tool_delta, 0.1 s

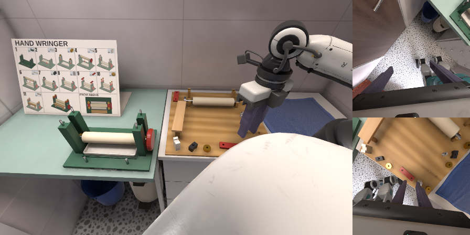R 218 354 333, 0 100 0, 91 1 42, 32. L -388 156 -116, 0 100 0, 67 0 74, 128. Base. Head -48 42. Camera 1332, 0 67 74, 100 0 0

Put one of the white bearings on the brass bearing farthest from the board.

R485533513499500510500 L500500500500500500500
